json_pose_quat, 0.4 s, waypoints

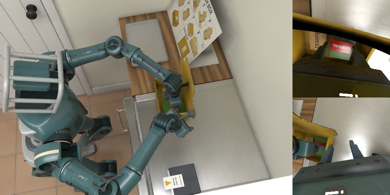R 584 -160 156, 53 21 -82, 36 -93 0, 50. L 570 -11 49, 7 0 -100, -4 -100 0, 76. Base. Camera 373 -557 1262, 5 44 -89, 98 -18 -3
{"right": {"position": [0.584, -0.160, 0.156], "rotation": [0.058, -0.938, -0.176, -0.294], "gripper": 0.050}, "left": {"position": [0.570, -0.011, 0.049], "rotation": [0.002, -0.999, 0.019, -0.036], "gripper": 0.076}, "base": [0.000, 0.000, 0.000]}

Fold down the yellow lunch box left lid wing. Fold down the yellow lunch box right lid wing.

{"left": {"position": [0.572, 0.033, 0.110], "rotation": [-0.011, -0.996, 0.038, -0.081]}}
